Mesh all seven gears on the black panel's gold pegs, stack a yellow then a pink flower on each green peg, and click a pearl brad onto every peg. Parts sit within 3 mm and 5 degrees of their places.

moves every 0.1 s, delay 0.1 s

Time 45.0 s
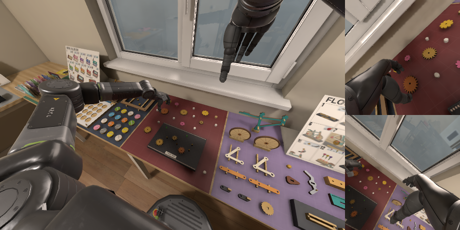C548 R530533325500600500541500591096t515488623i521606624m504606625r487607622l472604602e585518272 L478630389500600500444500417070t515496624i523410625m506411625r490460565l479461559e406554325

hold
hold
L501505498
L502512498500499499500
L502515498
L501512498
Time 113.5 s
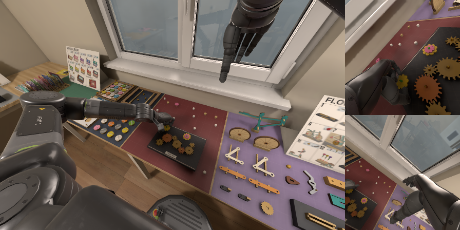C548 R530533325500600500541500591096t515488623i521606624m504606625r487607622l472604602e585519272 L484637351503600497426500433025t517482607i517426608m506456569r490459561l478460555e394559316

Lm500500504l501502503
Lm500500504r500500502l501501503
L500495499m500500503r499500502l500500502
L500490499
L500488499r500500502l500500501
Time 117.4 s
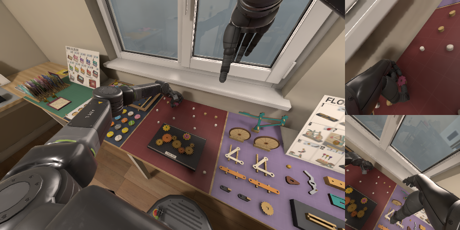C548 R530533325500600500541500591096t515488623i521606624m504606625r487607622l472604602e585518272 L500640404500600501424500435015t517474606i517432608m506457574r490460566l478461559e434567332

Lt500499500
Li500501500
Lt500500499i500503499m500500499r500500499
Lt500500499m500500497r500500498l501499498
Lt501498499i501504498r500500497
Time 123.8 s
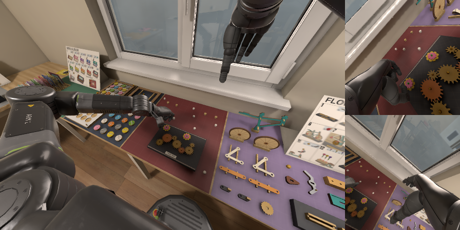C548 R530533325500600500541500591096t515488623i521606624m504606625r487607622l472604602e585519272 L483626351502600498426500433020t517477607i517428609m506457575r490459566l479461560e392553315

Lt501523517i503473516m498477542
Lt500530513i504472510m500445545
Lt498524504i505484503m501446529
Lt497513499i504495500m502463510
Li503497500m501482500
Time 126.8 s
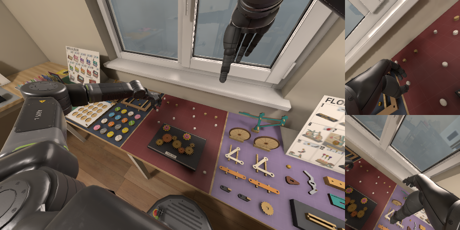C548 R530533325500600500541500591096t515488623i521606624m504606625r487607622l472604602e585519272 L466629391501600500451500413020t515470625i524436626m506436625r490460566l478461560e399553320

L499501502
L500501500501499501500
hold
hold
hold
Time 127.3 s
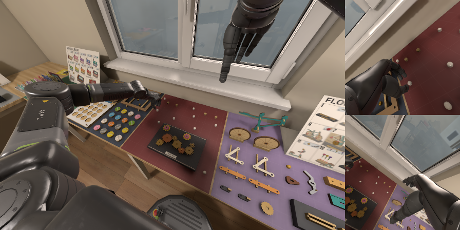C548 R530533325500600500541500591096t515488623i521606624m504606625r487607622l472604602e585519272 L465630392500600500453500412020t515471625i524436626m506436625r490460566l478461560e399553321

L501505498
L501512498500499500500
L501517498
L500515499
L500512498
L501507498
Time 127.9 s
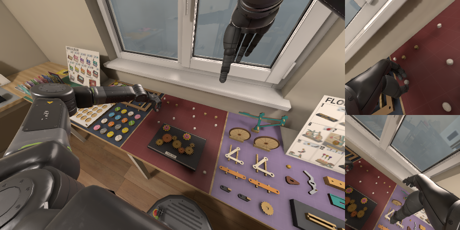C548 R530533325500600500541500591096t515488623i521606624m504606625r487607622l472604602e585519272 L465636392500600500453500412020t515471625i524436626m506436625r490460566l478461560e401556321

L501503499
hold
L500501499
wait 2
Lt500493500i500506500m500505500
hold
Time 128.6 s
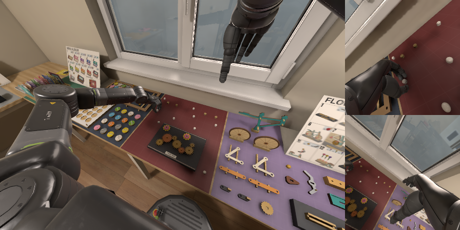C548 R530533325500600500541500591096t515488623i521606624m504606625r487607622l472604602e585519272 L466638392500600500453500412020t515471625i524436626m506436625r490460566l478461560e401557322

Li500506499
Lt501492499i500504500m500505500
Lt501491497i499503499m500502499l501500499
Lt501489497i499503499m500502499r500500497l501500497
Lt501489497i499503499m500501499
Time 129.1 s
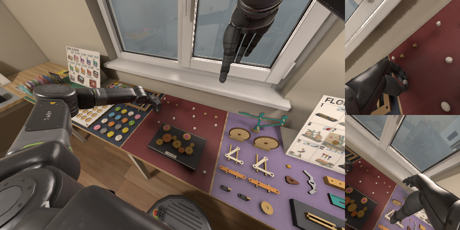C548 R530533325500600500541500591096t515488623i521606624m504606625r487607622l472604602e585519272 L466638392500600500453500412009t515467625i524443625m506443625r490460566l479461559e401557322

Lr500500497
Lr500500497l500500498
L500500500i500503499m500502500l500500498
L500496500r500500497l500500498
L500492498r500499498l500499498
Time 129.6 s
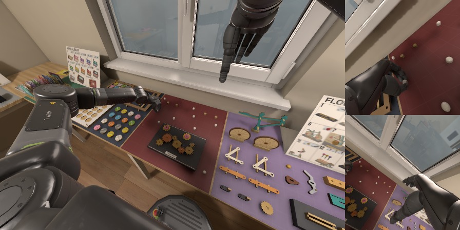C548 R530533325500600500541500591096t515488623i521606624m504606625r487607622l472604602e585519272 L466638392500600500453500412007t515466625i524444625m506443625r490460561l479461555e401557322

L502486488
L504483475
L506483459
L508485448e480493485
L509487442
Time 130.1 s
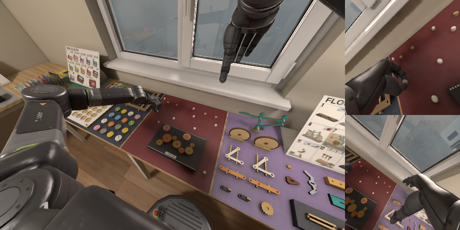C548 R530533325500600500541500591096t515488623i521606624m504606625r487607622l472604602e585519272 L467632381500600500453500412007t515465624i524443625m506442625r490459559l479460554e393554316

L510488441
L510490440
L510492440
L509494440t501494499i499504499m500503498
L509496441
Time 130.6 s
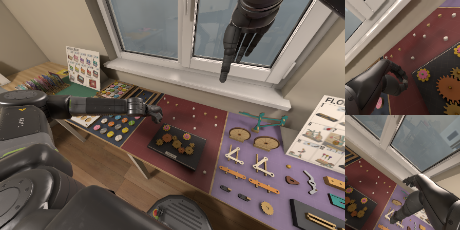C548 R530533325500600500541500591096t515488623i521606624m504606625r487607622l472604602e585519272 L471627352500600501454501411007t515465624i524443625m506442625r490459559l479460554e386554310

L509497446
L508498452e501503501
L506499463e503501503
L504500474
L502502486
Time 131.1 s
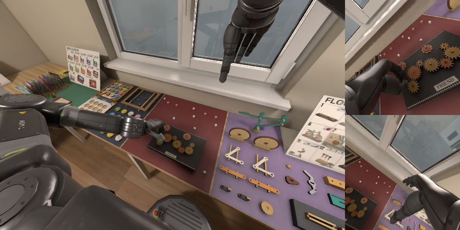C548 R530533325500600500541500591096t515488623i521606624m504606625r487607622l472604602e585519272 L474626330500600501453501411007t515465625i524444625m506443624r490459559l479460554e386556310

L501503494
hold
hold
hold
L501502500
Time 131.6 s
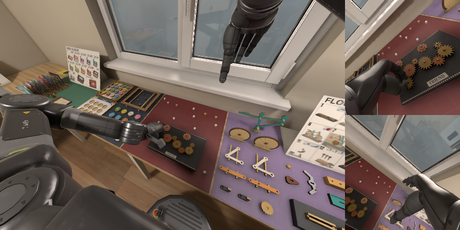C548 R530533325500600500541500591096t515488623i521606624m504606625r487607622l472604602e585519272 L475627327500600500453500412007t515465625i524444625m506443624r490459559l479460554e387557310

L501504501
L501505501
L500504500
L500504499
L500504499
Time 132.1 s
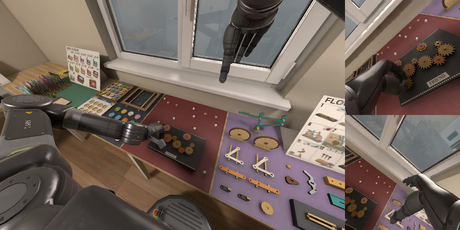C548 R530533325500600500541500591096t515488623i521606624m504606625r487607622l472604602e585519272 L475630328500600500453500412007t515465625i524444625m506443624r490459559l479460554e387558311

L501503499
hold
hold
hold
Lt500497499i499502499m500501500
Lt500499500i500499500m500500501
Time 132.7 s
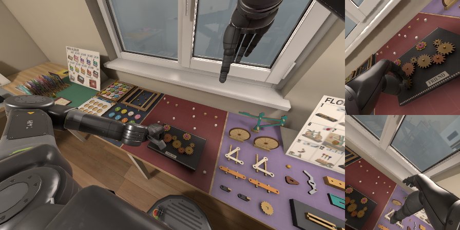C548 R530533325500600500541500591096t515488623i521606624m504606625r487607622l472604602e585519272 L475631328500600500453500412007t515465625i524444625m506443624r490459559l479460554e388558311

Lt500501500m500499500
Lt500501500i500498500m500498500
Lt500502500i500498500m500497499
Lt500503500i500497500m500497500
Lt500503500i500497500
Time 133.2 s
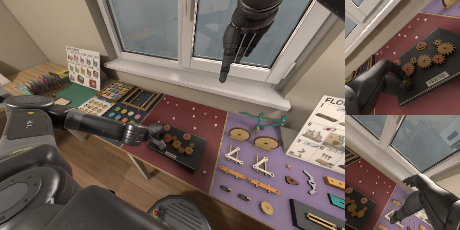C548 R530533325500600500541500591096t515488623i521606624m504606625r487607622l472604602e585519272 L475631328500600500453500412012t514468625i524442625m507441624r490459559l479460554e388558311

Li500497500r500500502l500500501
Lt501500499r500501504l500500503
Lt501499499r500501505
L500496499t500498499m500499500l500500503
L500492499t500499500m500499501
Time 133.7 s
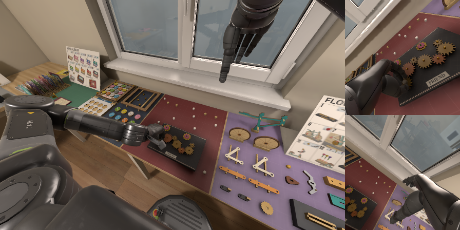C548 R530533325500600500541500591096t515488623i521606624m504606625r487607622l472604602e585519272 L475631328500600500453500412016t515469624i524438625m507439625r491460564l478460557e388558311

L501489501t500499500r500500502
L504490504l500500501
L505493507l501501502
L506498509
L505504507l500501501
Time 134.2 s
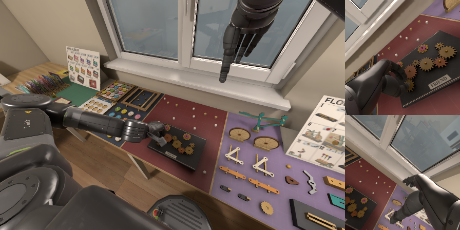C548 R530533325500600500541500591096t515488623i521606624m504606625r487607622l472604602e585519272 L476627330500600500453500412015t515468624i524438625m507438626r491460566l479460559e388557312

L503511503
L501512500
hold
L498507500
L498500501
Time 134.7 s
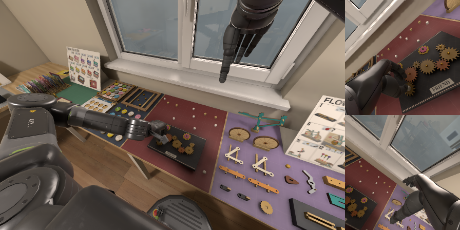C547 R530533325500600500541500591096t515488623i521606624m504606625r487607622l472604602e585519273 L477629332500600500453500412015t514468624i524438625m507438626r491460566l478461560e389558314

L498496499500500500500t502499501
L497495495
L496496490
L496499488t500501500
L497504490
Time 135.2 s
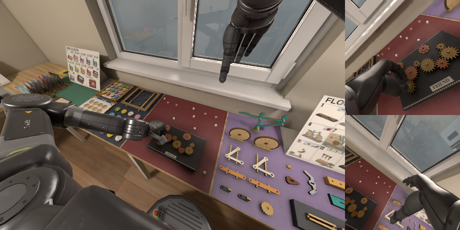C548 R530533325500600500541500591096t515488623i521606624m504606625r487607622l472604602e585519272 L476627329500600500453500412014t516467625i524438625m507438626r491460566l478461560e388557311

L498510495
L499510498e502500502
Le503499502
L501500500
hold
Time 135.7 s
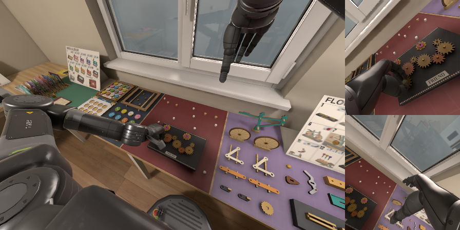C548 R530533325500600500541500591096t515488623i521606624m504606625r487607622l472604602e585519272 L475631327500600500453500412015t515469625i524438625m507438626r491460566l478461560e388558311

hold
Lt500496500i500503500m500503500
Lt500494500i500505500m500506500
Lt500494500i500505500
Lt500499500i500505500m500506500
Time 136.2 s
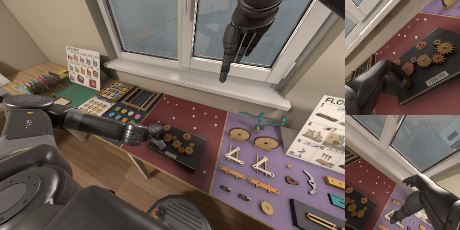C548 R530533325500600500541500591096t515488623i521606624m504606625r487607622l472604602e585519272 L475631327500600500453500412009t515466625i524442626m507443626r491460566l478461560e388558311

Li500505500m500501499
Lt500494498i499501499m500502498
Lt500492498r499500498l501500499
L501497499l501499498
L501494499i500501500r500500497
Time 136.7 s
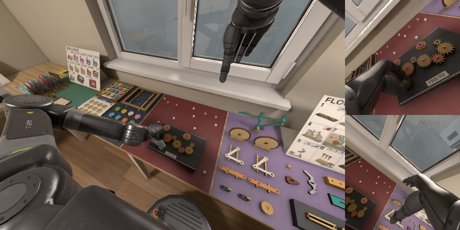C548 R530533325500600500541500591096t515488623i521606624m504606625r487607622l472604602e585519272 L475631327500600500453500412008t515465625i523443625m507443625r490460565l479461559e388558311

L501492500t500494499i500502500m499503500r500499498l500500498
L501492500
L501494499t500496499l500500499
Lt500497499i500501499
L500499499m500501499
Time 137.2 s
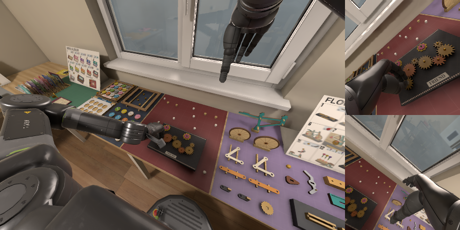C548 R530533325500600500541500591096t515488623i521606624m504606625r487607622l472604602e585519272 L475628327500600500453500412000t515459624i523445625m506446625r490459563l479460557e387557311

Li500501500
hold
L501498499t500501500i500499500m500499500
L501496501t500505501i500496501m500495501r500500501l500500501
L501493507t500510501i500492501m500491501r500500502l500500502
L499490517t500511501i500491501m500490501r500501503
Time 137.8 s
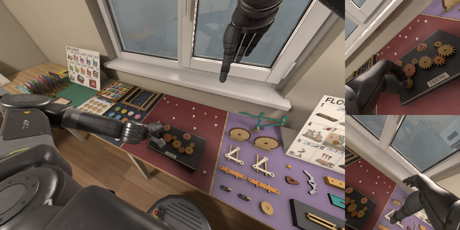C548 R530533325500600500541500591096t515488623i521606624m504606625r487607622l472604602e585519272 L475628328500600500453500412003t515461624i523443625m506444625r490459563l478460557e387556311

L497492528i500494500r500500502
L494496539l500500501
L493502547r500500501
L492505551
L493508549
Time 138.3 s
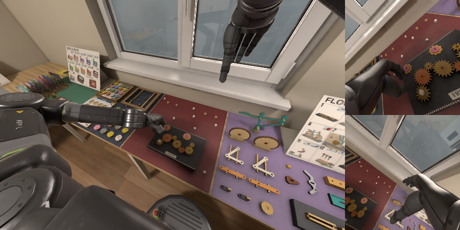C548 R530533325500600500541500591096t515488623i521606624m504606625r487607622l472604602e585519272 L472626345500600499453500412020t515471625i523436626m506435626r490460566l478460559e387555310

L494509544e509498509
L496509535
L497506525
L498504514
L499503505
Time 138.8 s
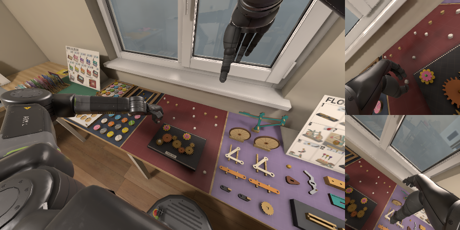C548 R530533325500600500541500591096t515488623i521606624m504606625r487607622l472604602e585518272 L470631364500600499453500412020t515471625i523436626m506435626r490460566l478460559e390554314

L500502500
hold
L501499499
hold
hold
L500507499501500501500
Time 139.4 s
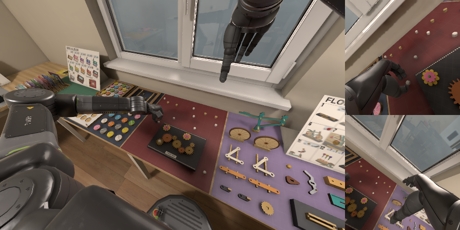C548 R530533325500600500541500591096t515488623i521606624m504606625r487607622l472604602e585518272 L470632365500600500453500412020t515471625i523436626m506435626r490460566l478460559e390555314

L500515499
L501516499
L500510499
hold
L500500499
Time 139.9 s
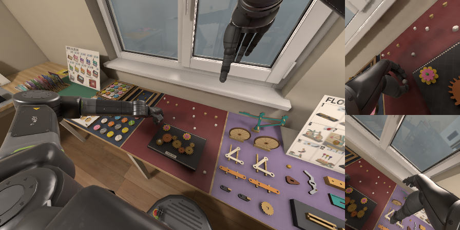C548 R530533325500600500541500591096t515488623i521606624m504606625r487607622l472604602e585519272 L470637365499600501453500412020t515471625i523436626m506435626r490460566l478460559e392557315

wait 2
Lt500497500i500503500m500503500
Lt500494500i500506500m500506500
hold
Lt500493500i500506500m500506500
Lt500494498i500502499m500502499
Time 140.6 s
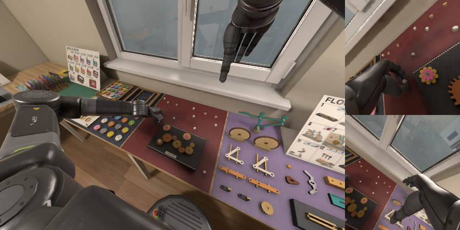C548 R530533325500600500541500591096t515488623i521606624m504606625r487607622l472604602e585519272 L470637365499600500453500412013t515469625i524441626m506441626r490460566l478460559e392557315

Lt500490497i500504498m500503498r500500498l501500499
Lt500489497i500504499m500503499r500500497l501500497
Lt500492498
Lm500504499r500500497
Lr500500497l500500498
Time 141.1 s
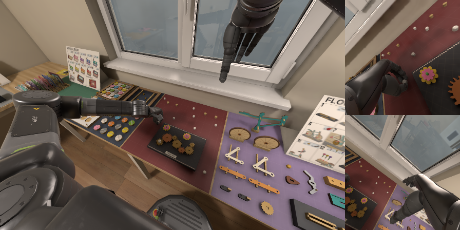C548 R530533325500600500541500591096t515488623i521606624m504606625r487607622l472604602e585519272 L470637365499600500453500412007t515465624i524445625m506443625r490460563l479460557e392557315

L500496499l500500498
L501491498t501493498i499502499r500499498l500499498
L505483493
L510477485
L518473473i499503499r500499498l500500499
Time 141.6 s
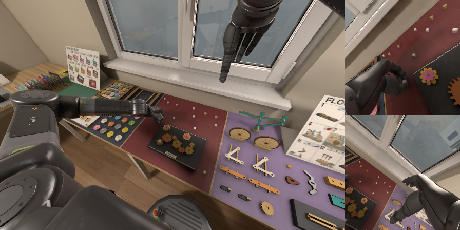C548 R530533325500600500541500591096t515488623i521606624m504606625r487607622l472604602e585518272 L471634363499600500453500412006t515465624i524444625m506443625r490459560l479459554e391556314

L525474463e505492505
L530481456
L532488453
L532495452
L532497453
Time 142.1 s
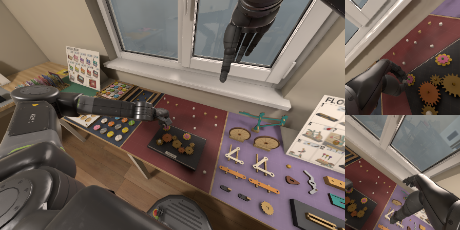C548 R530533325500600500541500591096t515488623i521606624m504606625r487607622l472604602e585518272 L483624344499600501453500412006t515465624i524444625m506443625r490458559l478460553e397555319

L532499452
L532501452e541510523
L530502455
L526502461
L519502470
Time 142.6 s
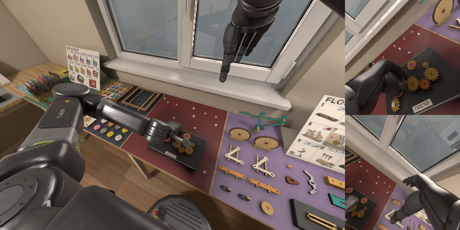C548 R530533325500600500541500591096t515488623i521606624m504606625r487607622l472604602e585518272 L498625322500600501453500412006t515465624i524444625m506443625r490458559l478460553e417561329

L513502480
L507503489
L503503495
hold
hold
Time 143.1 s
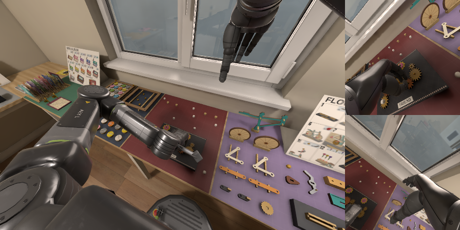C548 R530533325500600500541500591096t515488623i521606624m504606625r487607622l472604602e585518272 L503627315499600501453500412006t515465624i524444625m506443625r490458559l478460553e423564331

hold
L500502499
L501505499499500500500
L500506499t500494499
L500504500
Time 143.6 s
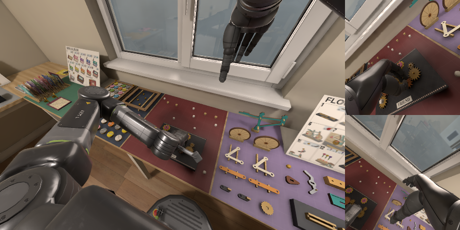C548 R530533325500600500541500591096t515488623i521606624m504606625r487607622l472604602e585518272 L503628315499600500453499412006t515465624i524444625m506443625r490458559l478460553e423565330

L500504499
L501504499
L501503499
Le500498501
L500499499
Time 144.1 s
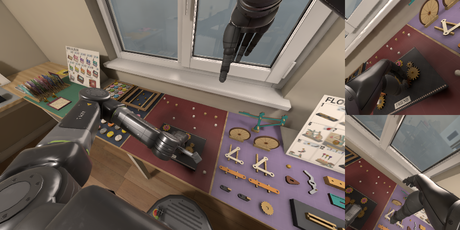C548 R530533325500600500541500591096t515488623i521606624m504606625r487607622l472604602e585518272 L503630315499600499453499412006t515465625i524444625m506444625r490458559l478460553e423566330

hold
hold
Lt500497499i500502499m500502499
Lt500501500i500501500m500501500
Li500499500m500499500
Lt500501500i500498500m500498500
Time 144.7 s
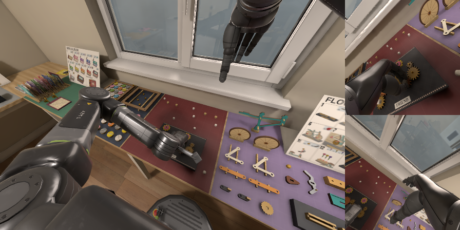C548 R530533325500600500541500591096t515488623i521606624m504606625r487607622l472604602e585518272 L503630315499600499453499412007t515466625i524444625m506444625r490458559l478460553e423566330

Lt500502500i500497500m500497500
Lt500503500i500496500m500497500
Lt500503500m500497500
Lt500501500i500497500r500501503l500501502
Lt500499499r500502503l501502503
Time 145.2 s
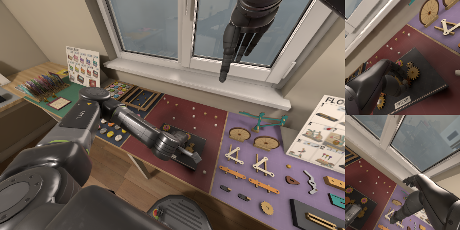C548 R530533325500600500541500591096t515488623i521606624m504606625r487607622l472604602e585518272 L503630315499600499453499412015t515470625i524440625m506439625r490458559l478460553e423566330

Lm500499500r500502504l501502503
L500497499r500501503l501501503
L500492499
L502489501r500500502
L504490505r500500502l500500501
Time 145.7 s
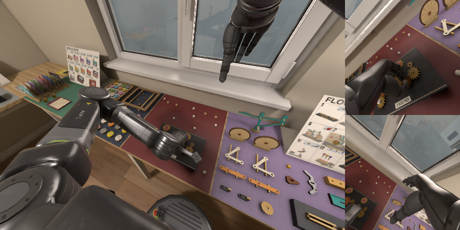C548 R530533325500600500541500591096t515488623i521606624m504606625r487607622l472604602e585518272 L503629315500600499453499412015t515469624i524438625m506438625r490461564l479462558e423565330

L505494508l500500501
L505498509r500499501
L504504507l500499501
L503511503
L501512499
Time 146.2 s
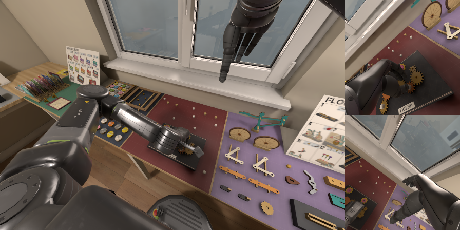C548 R530533325500600500541500591096t515488623i521606624m504606625r487607622l472604602e585518272 L504628319499600499453499412015t515469624i524438625m506438625r491460565l479462559e423564331

Le501504500
L499506500
L499500501t501501501
L498496499
L497494494t500500501
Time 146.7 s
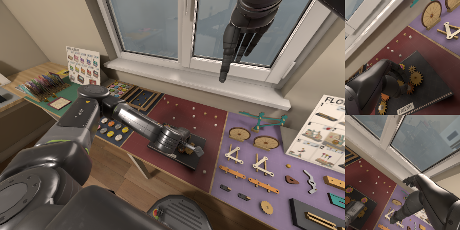C548 R530533325500600500541500591096t515488623i521606624m504606625r487607622l472604602e585518272 L505628319499600499453499412015t515468624i524438625m506438625r491460566l479461559e423563331

L496496490501500499500
L495500488
L496505490
L498509494
L500510498
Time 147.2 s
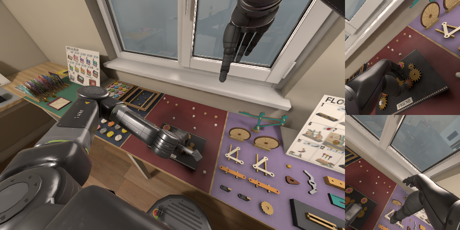C548 R530533325500600500541500591096t515488623i521606624m504606625r487607622l472604602e585518272 L503628315500600500453500412015t515468625i524438625m506438625r491460566l479461559e422565330

L500506499e502500500
Le502497501
hold
hold
Lt500496500i500502500m500503500
